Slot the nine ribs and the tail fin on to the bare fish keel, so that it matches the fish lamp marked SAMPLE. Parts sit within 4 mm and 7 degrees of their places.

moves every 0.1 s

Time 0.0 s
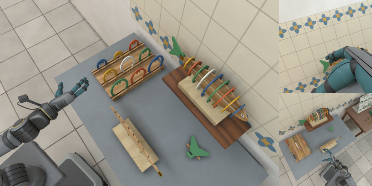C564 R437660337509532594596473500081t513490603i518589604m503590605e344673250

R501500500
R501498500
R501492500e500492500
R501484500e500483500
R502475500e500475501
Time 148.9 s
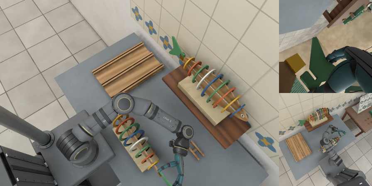C564 R525735260420501441559516421074t513497604i518581605m503585605e479697332

R498506500
R500505500
R502504501
R502503501
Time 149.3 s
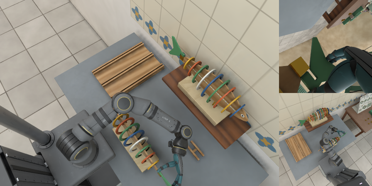C564 R525737261420502440560515421074t513497604i518581605m503585605e479698333

R502502501
R501502501
R501503500
R500504500
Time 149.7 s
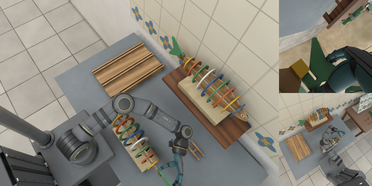C564 R525737261420502440560515421074t513497604i518581605m503585605e479698333

R500505499
R499504500
hold
hold
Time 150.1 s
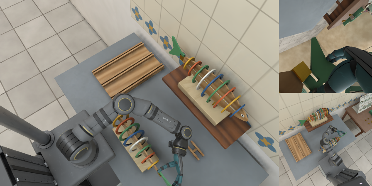C564 R525739261420502440560516421074t512498604i518581605m503586605e479699333

hold
R500496500498500499500
R499491501497500498500
R499489501495500497500
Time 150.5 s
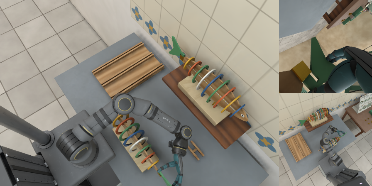C564 R525738261420501440560514421074t513497604i518581605m503586605e479699333

R499490501495500497500
R500494500496500498500
hold
hold
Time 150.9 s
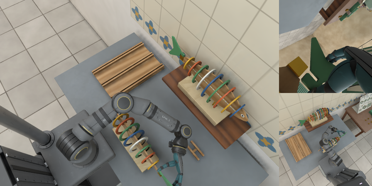C564 R525735261420501440560509420074t513497604i518581605m503586605e479699334

hold
R499500499501500500500
R499502498502501500500
R499504498
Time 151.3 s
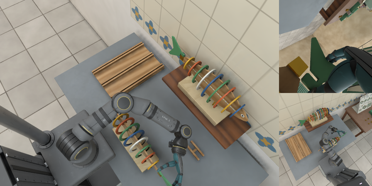C564 R524736261420501440560510420074t513497604i518581605m503586605e478699334

R500505498
R501504500
R501503501
R502502501
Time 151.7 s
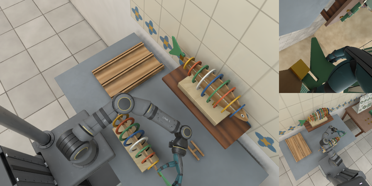C564 R525737261420502441559510420074t513497604i518581605m503586605e479700333

R502502501
R502503501
R501503500
R500504500
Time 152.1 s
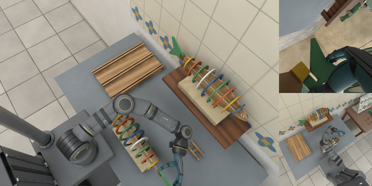C564 R525738261420502441559510420073t513498604i518581605m503586605e479700333

R499505499
hold
hold
hold
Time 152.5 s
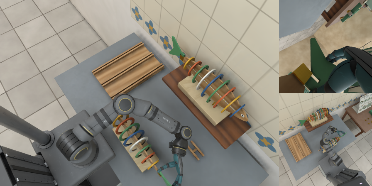C564 R525739261420502441559510420073t511498604i518581605m504586605e480701333

hold
R499496501499500499500t503507502m500494501
R499492501498499498500
R499489501496499497500
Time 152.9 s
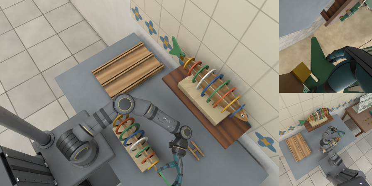C564 R525738261420502440560508420074t514497605i518581605m504586605e479700333

R499490501495499497500
R500493500t500509500i500496500m499496500
hold
hold
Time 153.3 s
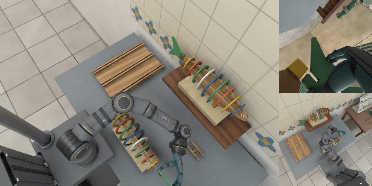C564 R525736261420502440560504420073t515497604i517581605m503585605e478700334

Rt498509501m500496500
hold
hold
R499501499501501502500
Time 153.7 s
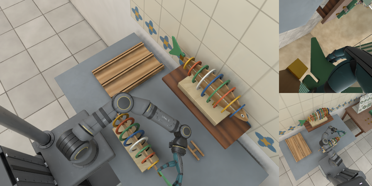C564 R525736261420501440560504420073t513497604i517581605m503585605e478700334

R499502498502501505500
R499504497
R500505498
R500505500
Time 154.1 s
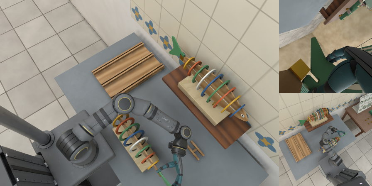C564 R524737260420499440559508420073t513497604i517581605m503585605e479701333

R501504501
R502502501
R503502501
R502502501
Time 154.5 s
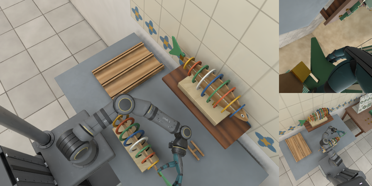C564 R525738261420499440559508420073t513497604i517581605m503585605e479702333

R501503500
R499504500
R499505499
hold
